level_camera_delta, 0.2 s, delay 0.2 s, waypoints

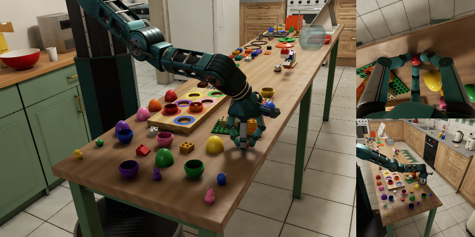R 157 466 815, 0 100 0, -97 0 -26, 25, tips 0 -20 153, 18 10 153, -18 10 153. Base. Camera 487, -3 41 91, 100 8 0

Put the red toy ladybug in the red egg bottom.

R500499499501491500481t500505499i493496498m507496498 B500500500
